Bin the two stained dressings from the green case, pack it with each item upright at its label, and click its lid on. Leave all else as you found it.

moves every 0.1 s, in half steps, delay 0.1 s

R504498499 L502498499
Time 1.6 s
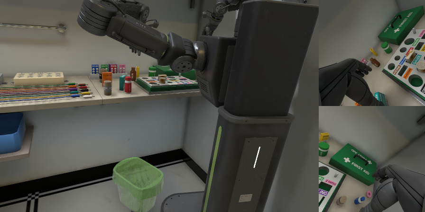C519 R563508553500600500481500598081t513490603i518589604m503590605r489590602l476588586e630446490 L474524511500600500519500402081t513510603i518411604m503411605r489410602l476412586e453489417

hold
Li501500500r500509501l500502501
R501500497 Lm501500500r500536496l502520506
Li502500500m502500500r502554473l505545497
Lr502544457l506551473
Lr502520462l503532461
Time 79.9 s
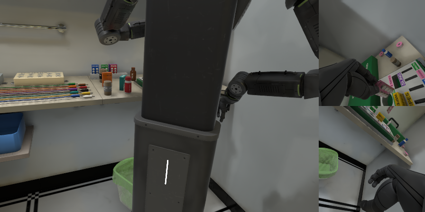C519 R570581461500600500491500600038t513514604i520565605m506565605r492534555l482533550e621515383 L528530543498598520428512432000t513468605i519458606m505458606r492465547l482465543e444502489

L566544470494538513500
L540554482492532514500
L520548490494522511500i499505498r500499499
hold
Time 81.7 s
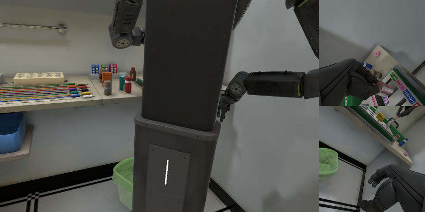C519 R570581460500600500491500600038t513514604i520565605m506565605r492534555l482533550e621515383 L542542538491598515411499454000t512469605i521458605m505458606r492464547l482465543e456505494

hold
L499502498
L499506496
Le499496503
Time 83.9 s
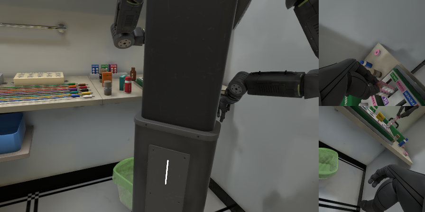C519 R570581460500600500491500600038t513514604i520565605m506565605r492534555l482533550e621515383 L543542538489598515413498451000t513469605i521458605m507458605r492464547l482465543e458505495

L499500498499502498500
L499500498499504498500
L499504498
L499506498
L499506498
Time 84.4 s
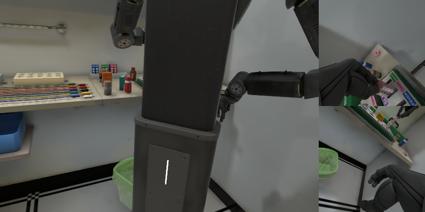C519 R570581460500600500491500600038t513514604i520565605m506565605r492534555l482533550e621515383 L543542538490598514412498452000t513469605i521458605m507458605r492464547l482465543e457505495

L499506498
L500504496
L502504495
L502504495
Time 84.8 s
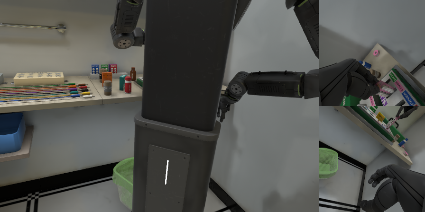C519 R570581460500600500491500600038t513514604i520565605m506565605r492534555l482533550e621515383 L543544538490598514412498452000t513469605i521458605m507458605r492464547l482465543e457505494

L502506495
L499506498497500499500
L499506503495500498500i499502499m498508495
L496506506492500495500
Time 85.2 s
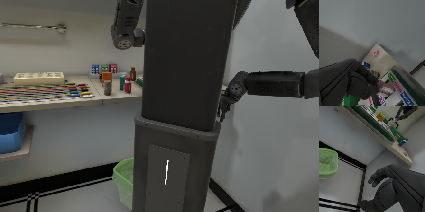C519 R570581460500600500491500600038t513514604i520565605m506565605r492534555l482533550e621515383 L544545537490599514412498452000t513469605i521458605m507458605r492464547l482465543e458506494

L495506508489500494500
L493508509487500494500
L495508508487500494500
L495508508489500494500
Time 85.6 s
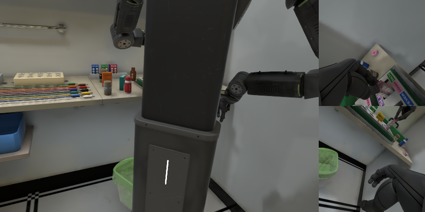C519 R570581460500600500491500600038t513514604i520565605m506565605r492534555l482533550e621515383 L543546539493599508412498453000t513469605i520458605m507458605r492464547l482465543e457505494

L495506508489500494500
L494508507492500495500
L495508504492500497500
L498510501t503485494
